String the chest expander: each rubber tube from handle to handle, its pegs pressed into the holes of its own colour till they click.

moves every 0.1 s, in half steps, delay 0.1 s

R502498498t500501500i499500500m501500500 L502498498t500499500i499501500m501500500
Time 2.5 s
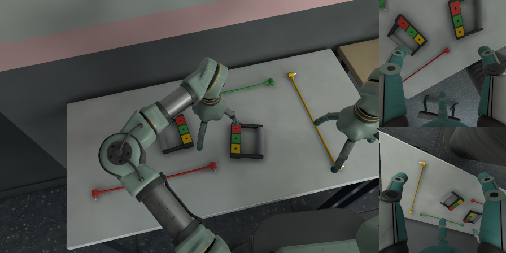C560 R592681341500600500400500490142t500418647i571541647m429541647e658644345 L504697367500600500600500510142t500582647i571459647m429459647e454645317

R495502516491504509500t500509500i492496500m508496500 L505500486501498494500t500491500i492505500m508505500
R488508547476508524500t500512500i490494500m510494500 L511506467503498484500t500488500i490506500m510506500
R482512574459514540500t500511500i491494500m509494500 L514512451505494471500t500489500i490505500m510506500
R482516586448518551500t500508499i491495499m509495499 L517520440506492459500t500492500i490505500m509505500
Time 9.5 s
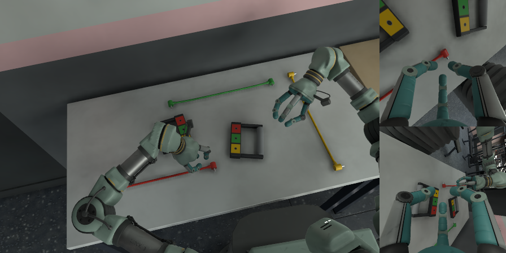C560 R565713381439549437422448535034t500474646i522513647m478513647e637700359 L494735355542590509588457521025t500521647i518490646m482490646e424692296

L498592498
L500582498
L500562498t500498500i499501500m501501500
L502542498t500495498i495503498m506503498
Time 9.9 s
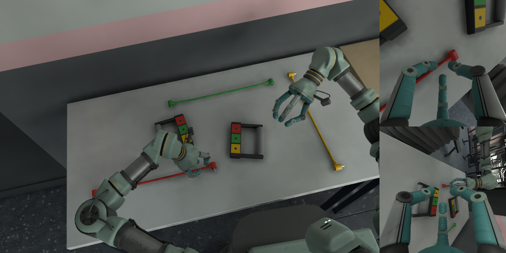C560 R565713381439549437422448535034t500474646i522513647m478513647e637700359 L494749355542590508588457520025t500521647i518490646m482490646e424699295

L502526498t500495500i496502500m504502500
Lt500496500
Lt500497501i498501501m502501501
Lt500496500i498501501m503501501
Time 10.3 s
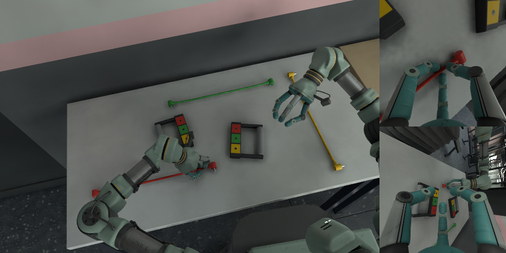C560 R565713381439549437422448535034t500474646i522513647m478513647e637700359 L494754355542590509588457520015t500516646i514493645m486493646e424701295

Lt500495500i497501501m503501501
Lt500495500i497501501m503501501
Lt500495500i497501501m504501501
Lt500495500i496501501
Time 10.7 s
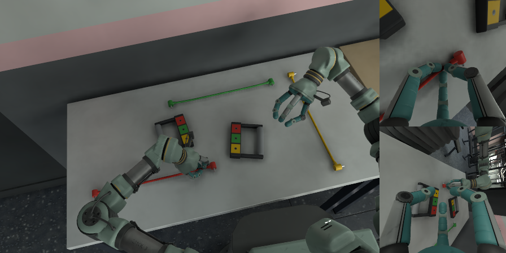C560 R565713381439549437422448535034t500474646i522513647m478513647e637700359 L494754355542590509588457520007t500511647i510495646m490495646e424701295

Lt500494499i496501500m505501500
Lt500492499i494502500m506502500
Lt500497498i498500499m504501499
Lt500492496i493503496m507503496
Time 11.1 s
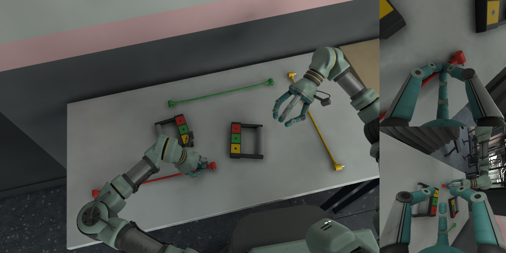C560 R565713381439549437422448535034t500474646i522513647m478513647e637700359 L494754355542590509588457520004t500510649i509496648m491496648e424701295

Lt500488494i488506493m512506493
Lt500486494i484507492m515507492
R500498496 L502500498
R497500494 L502496498
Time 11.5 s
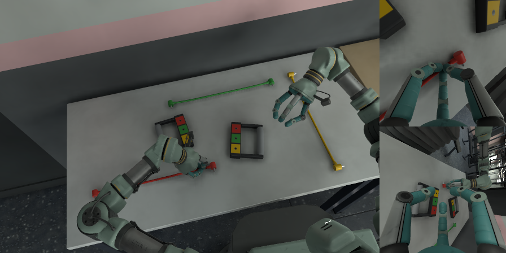C560 R565713381439549437422448535034t500474646i522513647m478513647e637700359 L494754355542590509588457520002t500508648i509496647m492496647e424701295

R495504492 L504486500
R493506491 L508466499500502500500
R491506489 L518442504500508500500
R491506487 L537414509500518498500t500490494i485507491
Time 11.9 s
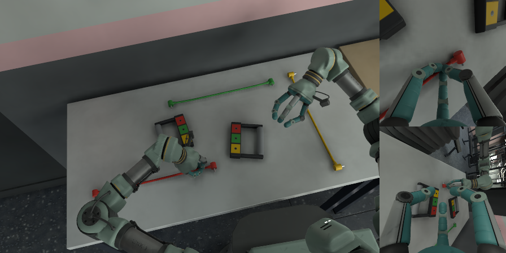C560 R564713380440549437422448535034t500474646i522513647m478513647e637701359 L494753355542590509588457520000t500505647i509496648m492496648e424701295

R491506487 L560398517500532496500
R491508487498498502500 L587390526499546492500
R491508487 L609390532501558488500
R491508487 L626398537501564484500
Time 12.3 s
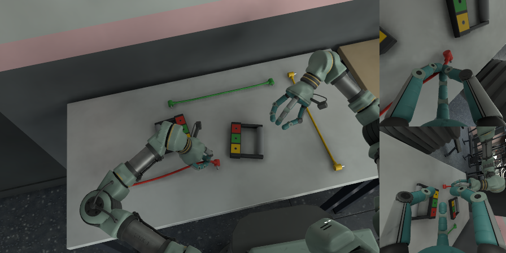C560 R563715379440549437422448535034t500474646i522513647m478513647e637703359 L501739357545589503589455508000t500504647i509496648m492496648e428695303

R491506487 L632408539502564482500
R491506487 L632422537502558482500
R491506487 L621436533503548484500
R491504487 L607452529503538486500
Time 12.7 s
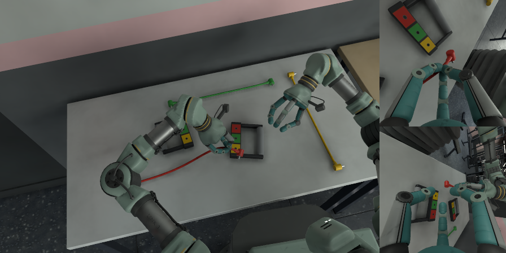C560 R561716377440548436422448535034t500474646i522513647m478513647e636705359 L520725363550585487583448479000t500504647i509496648m492496648e443689321

R493504487 L584468521501526490500
L553482511
hold
R497498494
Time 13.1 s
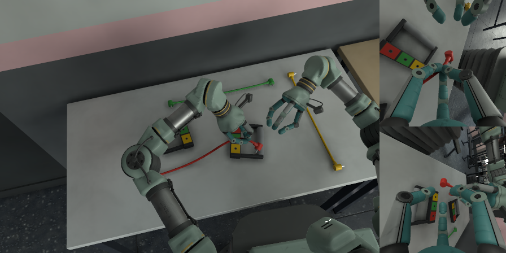C560 R560717376440548436422448535034t500474646i522513647m478513647e636706359 L535719367553582479575443465000t500504647i509496648m492496648e455686331

L502496498502500498500
L500498498
hold
hold
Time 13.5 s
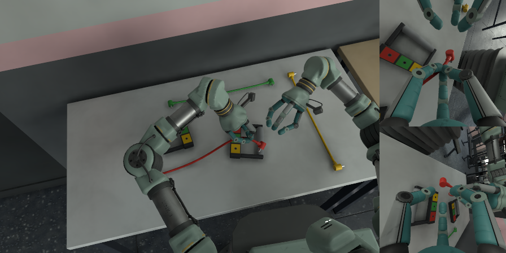C560 R560717376440548436422448535034t500474646i522513647m478513647e636707359 L536719367553582479574443464000t500504647i509496648m492496648e456686331

hold
hold
L500496496
L498496496
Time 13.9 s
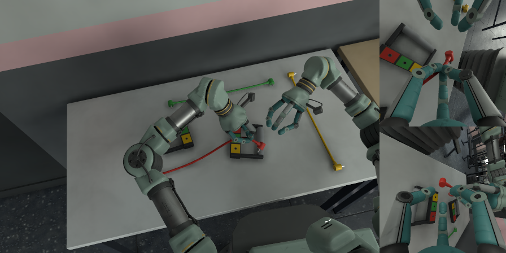C560 R560717376440548436422448535034t500474646i522513647m478513647e636707359 L536719367553582479574443464000t500504647i509496648m492496648e456686331

hold
hold
hold
hold
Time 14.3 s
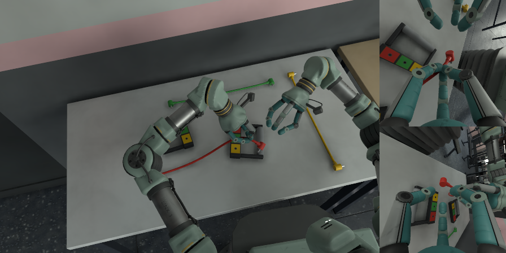C560 R560717376440548436422448535034t500474646i522513647m478513647e636707359 L536719367553582479574443464000t500504647i509496648m492496648e456686331

hold
hold
hold
hold
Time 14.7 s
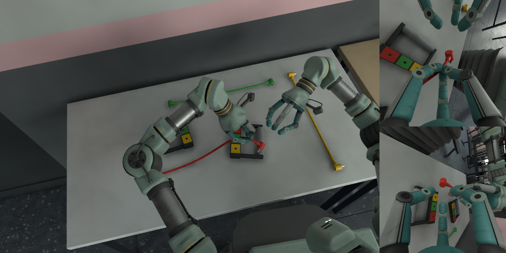C560 R560717376440548436422448535034t500474646i522513647m478513647e636707359 L536719367553582479574443464000t500504647i509496648m492496648e456686331

R478516482486490503500
R459534465477482508500
R443544451473480508500
R445540445479484508500
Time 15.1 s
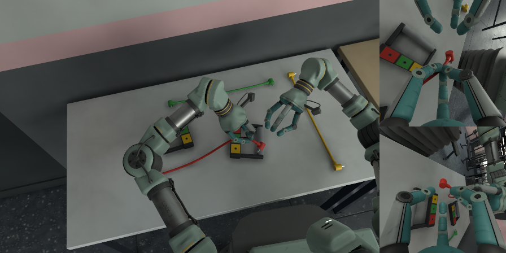C560 R557719374441544432421449535034t500474646i522513647m478513647e634708359 L536719367553582479574443464000t500504647i509496648m492496648e456686331

R455530446
R466520453
R479512468
R490504481
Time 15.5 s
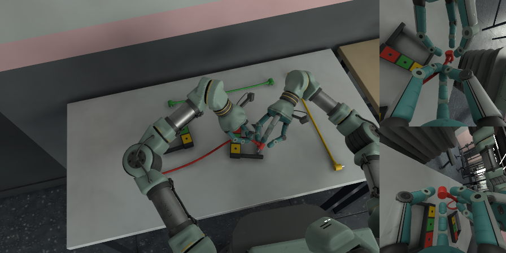C560 R550725366445535424421449534034t500474646i522513647m478513647e628716358 L536719367553582479574443464000t500504647i509496648m492496648e456686331

hold
Rt500504500i496498500m504498500
Rt500512500i490494500m510494500
Rt500512500i490494500m510494500
